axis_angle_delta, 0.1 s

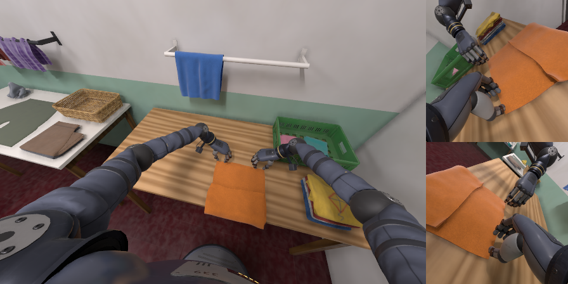R 589 -129 50, -1 4 -100, 0 100 4, 28, tips 15 25 124, 21 68 125, 4 69 125, -12 69 122, -28 71 109. L 587 84 49, 0 -4 -100, 0 100 -4, 28, tips 15 -25 124, 21 -69 125, 4 -69 126, -12 -69 122, -27 -70 109. Base. Head 14 48. Camera 127 19 714, 65 16 -74, 24 -97 0

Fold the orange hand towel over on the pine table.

right position: 0.2 -0.2 -0.8; gripper: 2.9; thumb: 0.0 -0.1 0.1; index: 0.0 0.0 0.0; middle: 0.0 0.0 0.0; ring: 0.0 0.0 0.0; little: 0.0 0.0 0.0
left position: 0.0 -0.1 -0.8; rotation: 0.97 0.26 0.00 0.5; gripper: 2.9; thumb: 0.0 0.0 0.0; index: 0.0 0.0 0.0; middle: 0.0 0.1 0.0; ring: 0.0 0.1 0.0; little: 0.0 0.0 0.0
base: 0.0 0.0 0.0
head: -0.1 0.0
